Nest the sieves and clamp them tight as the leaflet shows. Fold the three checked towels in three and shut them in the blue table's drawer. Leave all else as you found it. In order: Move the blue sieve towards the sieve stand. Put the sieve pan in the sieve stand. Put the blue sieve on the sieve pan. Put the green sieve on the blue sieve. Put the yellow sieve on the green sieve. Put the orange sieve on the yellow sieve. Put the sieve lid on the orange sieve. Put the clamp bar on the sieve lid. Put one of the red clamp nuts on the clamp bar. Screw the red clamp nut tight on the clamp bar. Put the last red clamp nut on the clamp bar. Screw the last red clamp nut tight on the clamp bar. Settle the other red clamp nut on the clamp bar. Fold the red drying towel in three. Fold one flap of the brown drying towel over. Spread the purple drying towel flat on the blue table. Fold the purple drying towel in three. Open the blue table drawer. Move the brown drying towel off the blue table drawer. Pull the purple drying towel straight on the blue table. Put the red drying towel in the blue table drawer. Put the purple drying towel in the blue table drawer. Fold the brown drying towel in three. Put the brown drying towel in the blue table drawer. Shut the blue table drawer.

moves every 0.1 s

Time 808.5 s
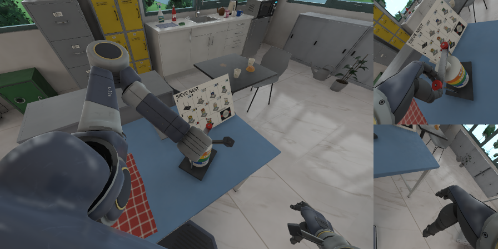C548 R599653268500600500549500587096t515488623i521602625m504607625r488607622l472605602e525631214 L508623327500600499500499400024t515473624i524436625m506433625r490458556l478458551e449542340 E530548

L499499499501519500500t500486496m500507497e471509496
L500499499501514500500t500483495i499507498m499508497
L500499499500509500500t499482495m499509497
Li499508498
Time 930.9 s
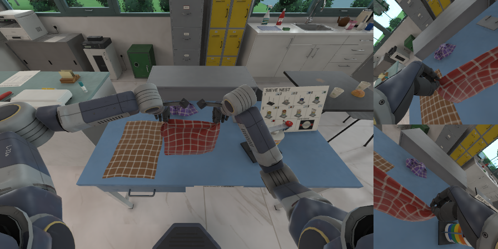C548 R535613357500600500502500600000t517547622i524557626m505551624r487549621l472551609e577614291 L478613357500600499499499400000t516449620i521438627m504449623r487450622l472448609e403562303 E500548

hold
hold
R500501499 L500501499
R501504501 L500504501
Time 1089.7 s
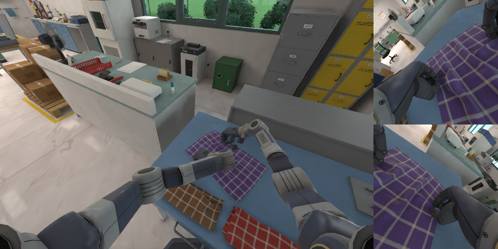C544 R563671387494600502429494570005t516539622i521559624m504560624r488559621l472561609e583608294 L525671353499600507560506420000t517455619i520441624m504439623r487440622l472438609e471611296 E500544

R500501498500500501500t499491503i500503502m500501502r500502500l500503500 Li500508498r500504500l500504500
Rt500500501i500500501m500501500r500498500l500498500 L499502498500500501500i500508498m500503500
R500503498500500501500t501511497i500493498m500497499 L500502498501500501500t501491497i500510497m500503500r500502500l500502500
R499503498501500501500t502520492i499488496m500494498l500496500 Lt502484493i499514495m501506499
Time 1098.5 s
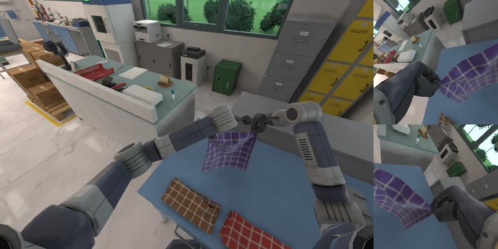C544 R583619360500600500490500600000t518546621i523559625m504554623r488552621l473554610e603610272 L528619355500600500510500400000t518453622i522441627m505450623r487453622l472450609e459596309 E500544

R503496484500513500500 L501495509500513500500
R502497484500514500500 L502497509501513499500
R502498484500514500500e500504493 L503498509501513499500
R501499484500513500500 L503499510500513500500
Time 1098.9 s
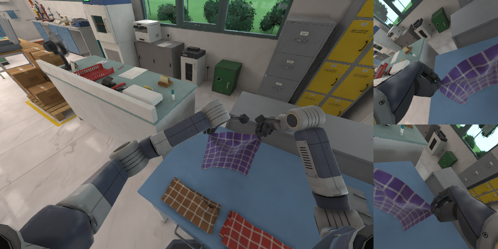C544 R585618353500600500511500599000t518546621i523559625m504554624r488552621l473554610e602613268 L529618359501600500490500401000t518453622i522441627m505450623r487453622l472450609e456595310 E500544

R501499484500513500500 L504499510500513500500e495494503
R501499484499513500500 L505499509500513500500e495494503
R499500484499513499500 L506500509500514499500
R498499484500513499500 L506499509500514499500
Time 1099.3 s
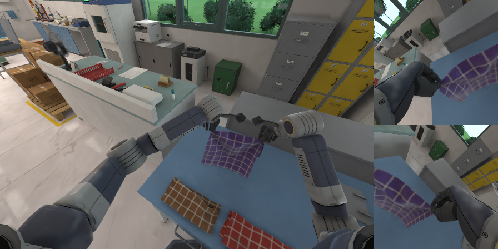C544 R585618347500600500531500595000t518547621i523559625m504554624r488552621l473554610e601615266 L532619364501600500470500405000t518453622i522441627m505450623r487453622l472450609e454593311 E500544

R498499485500513500500 L506499508501513500500
R498499485500513500500 L507499508501513500500
R497499486500512500500 L508499507500512499500
R497499488500510500500 L507499506500510499500
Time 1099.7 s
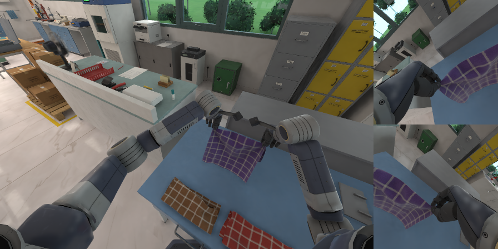C544 R584618341500600501548499588000t517547621i523559625m504554624r488552621l473554610e599618265 L536618368501600500452500412000t518453622i522441627m505450623r487453622l472450609e455591311 E500544

R498499492499507500500 L504499504501507500500
R498499495499504499500 L501499502501504500500
R499499497
hold
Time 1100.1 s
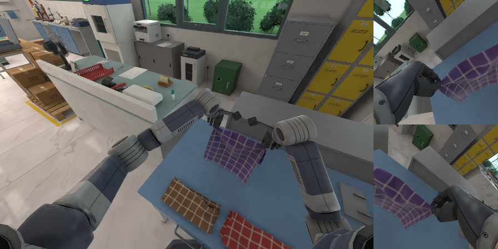C544 R584618339501600500553500585000t517547621i523559625m504554624r488552621l473554610e598618265 L537618369500600500448501415000t518453622i522441627m505450623r487453622l472450609e456591311 E500544

L499499498
hold
hold
hold
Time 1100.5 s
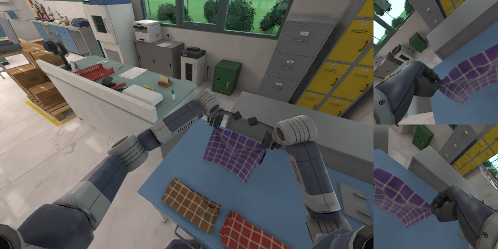C544 R584618339501600500552500585000t517547621i523559625m504554624r488552621l473554610e598618265 L537618369501600500448501415000t518453622i522441627m505450623r487453622l472450609e456591312 E500544

hold
hold
L498500498
L498500498500501500500
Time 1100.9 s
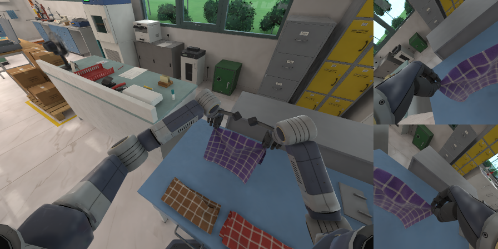C544 R584618339501600500552500585000t517547621i523559625m504554624r488552621l473554610e598618265 L537619369500600500448501415000t518453622i522441627m505450623r487453622l472450609e455591311 E500544

hold
hold
hold
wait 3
R498500500 L498499500500499500500 B500500499
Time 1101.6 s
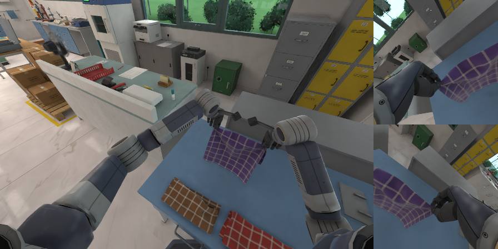C544 R584618339501600500552500585000t517547621i523559625m504554624r488552621l473554610e598618265 L536619369500600500447501415000t518453622i522441627m505450623r487453622l472450609e455591311 E500544

R497500501 L496499501 B499501497
R496499503501499500500 L495499501500499500500 B499502495
R495498504 L494499501 B499502493
R494498504500498500500m501493497 L492499501500498500500 B499502492
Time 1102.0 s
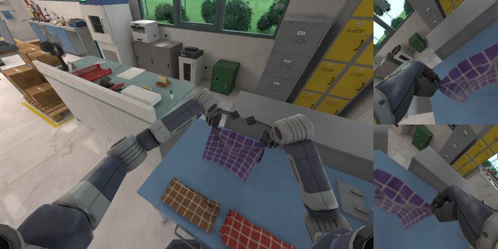C544 R583618341501600500551499586000t517547621i523559625m504554624r488552621l473554610e598618267 L535619370500600500449500414000t518453622i522441627m505450623r487453622l472450609e455591312 E500544

R494499506 L492499502 B498503491
R493500507500498500500 L491499503500498500500 B498503489
R491499508500497500500 L489499504500497500500 B498504487
R491499508500497500500 L488499504500497500500 B498504486
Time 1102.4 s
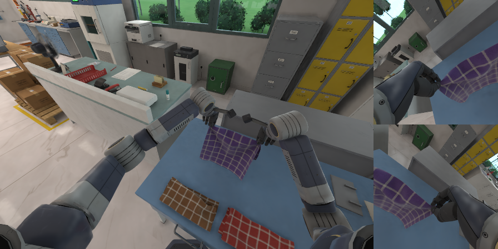C544 R580618345501600500548500588000t518547621i523559625m505554624r488552621l473554610e597617270 L531619372500600500452500412000t518453622i522441627m505450623r487453622l472450609e453591311 E500544

R490499510501497500500e502494509 L487499505500497499500 B498504485
R489499511501497500500e501494509 L486499505500497499500 B497505484
R489499511500496500500 L486499505500497500500 B497505482
R487499511500496500500 L484499504500496500500 B497505481
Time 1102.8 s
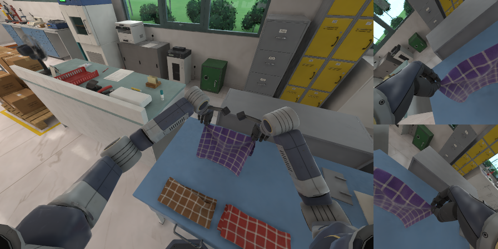C544 R576618350501600500543500590000t518547621i523559625m505554624r488552621l473554610e598615274 L525619375501600500457500410000t518453622i522441627m505450623r487453622l472450609e450592311 E500544

R487499512500496500500 L484499504500496500500e491498501 B497506480
R487499513500496500500 L483500505500496500500 B497506479
R485499513501496500500 L481499506500496500500 B496506479
R484499513501496500500 L481500506500495500500 B496506478
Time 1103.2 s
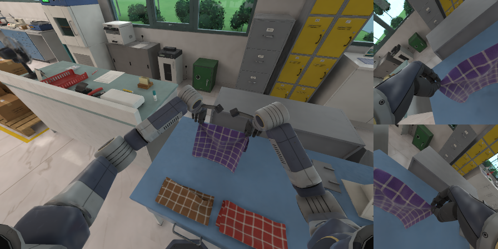C544 R570618356500600500538500593000t518547621i523559625m505554624r488552621l473554610e596612279 L518619377501600500463500407000t518453622i522441627m505450623r487453622l472450609e445592311 E500544

R484499513500495500500 L481499504500495500500 B496507477
R483498513500495500500 L480499504500495500500 B497507476
R483499514500495500500 L480499505500495500500 B496507476
R483500514501495500500 L479499505500495500500 B496507476
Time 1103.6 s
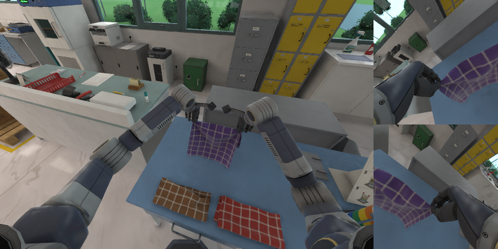C544 R563618363500600500530500595000t518547621i523559625m505554624r488552621l473554610e594610285 L510619380501600500470500405000t518453622i522441627m505450623r487453622l472450609e441593310 E500544

R483499513501495500500 L479499504501496500500 B496507476
R482498512500495500500e495491514 L480499503501496500500 B496507476
R481499512500495500500e495491514 L479499503500495500500 B496507476
R482500512501496500500 L479499503500495501500 B496507476
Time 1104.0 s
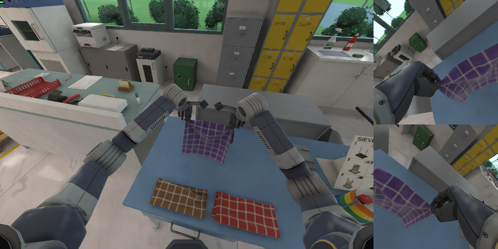C544 R555618369501600500523500597000t518547621i523559625m505554624r488552621l473554610e592607290 L501618382501600500477500403000t518453622i522441627m505450623r487453622l472450609e437594309 E500544

R481499512501496500500 L480499503500495500500 B496507476
R482499511500495500500 L480500502500495500500e490499498 B496507476
R482499510500495500500 L480500501500495500500 B497507477
R482499509500496500500 L480499501500496500500 B497507477
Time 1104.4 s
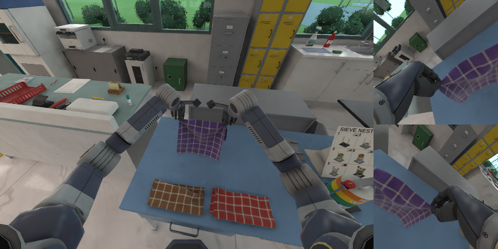C544 R548618374501600500517500599000t518547621i523559625m505554624r488552621l473554610e588604295 L492619383501600500484500401000t518453622i522441627m505450623r487453622l472450609e433595308 E500544

R482499509500496500500 L481499501500496500500 B496506478
R483499509501496500500 L482499501500496500500 B496506479
R485499508501496501500 L484499500500496500500 B497506480
R485499507500496501500 L484499499500496500500 B497506481
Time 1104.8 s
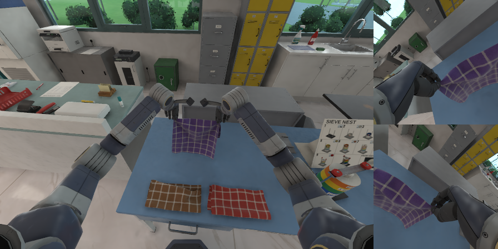C544 R541618379500600500511500599000t518547621i523559625m505554624r488552621l473554610e584602299 L485618384501600500490500401000t518453622i522441627m505450623r487453622l472450609e429596306 E500544

R485499507500496500500 L484500500500496500500 B497505482
R486499506501496500500 L485500499500497500500 B497505483
R487499505501497500500 L487499499500497500500 B498504484
R488499504500497500500 L488499499500497500500 B498504485
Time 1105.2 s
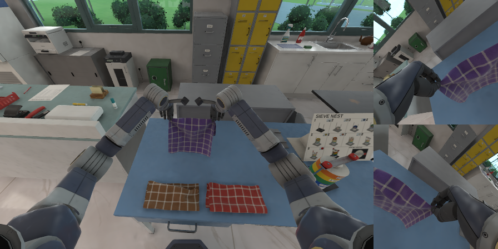C544 R535618382500600501505499600000t518547621i523559625m505554624r488552621l473554610e581601301 L479619384501600500495500400000t518453622i522441627m505450623r487453622l472450609e427597305 E500544

R489499504 L489499499500497500500 B498504487
R491500504500498500500 L490499499500498500500 B498504488
R491499502500498500500e497494505 L491499498500498500500 B498503490
R493499501500498500500 L493499498 B498502491
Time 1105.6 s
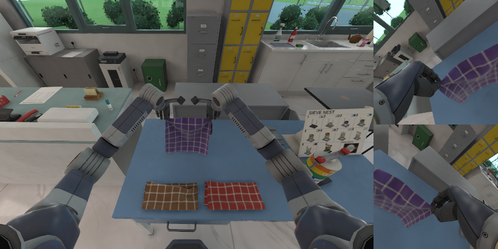C544 R531618383500600500502500600000t518547621i523559625m505554624r488552621l473554610e579599303 L475619384501600500499500400000t518453622i522441627m505450623r487453622l472450609e425598304 E500544

R495499501 L494499499500499501500 B499502493
R496499501501499500500 L496499499500499501500e497497501 B499502495
R497499501 L497500499500499500500e497497500 B499501496
R498500500500499500500
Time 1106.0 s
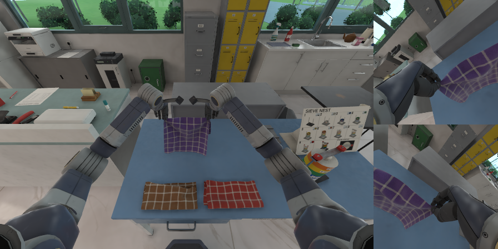C544 R529618384500600501500499600000t518547621i523559625m505554624r488552621l473554610e578598304 L473619384500600500500500400000t518453622i522441627m505450623r487453622l472450609e424598303 E500544

L499499498
hold
hold
hold
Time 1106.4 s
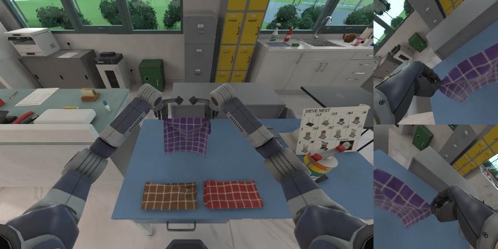C544 R529619384500600500500500600000t518547621i523559625m505554624r488552621l473554610e578598304 L473619384500600500500500400000t518453622i522441627m505450623r487453622l472450609e423598303 E500544

hold
hold
hold
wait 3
R500499503502500500500 L500499503502500500500
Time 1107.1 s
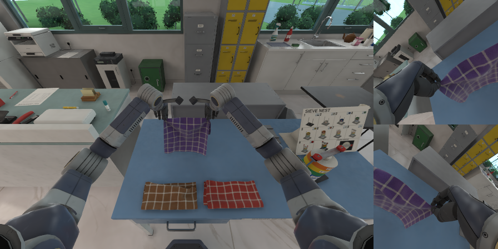C544 R529619384500600501500499600000t518547621i523559625m505554624r488552621l473554610e578598304 L473619384500600500500500400000t518453622i522441627m505450623r487453622l472450609e423598303 E500544

R500499508504500500500 L500499508504500500500
R500500516508500500500 L500500516508500500500
R501500524511500500500 L500500523511500500500
R501500530514500500500 L500500530514500500500
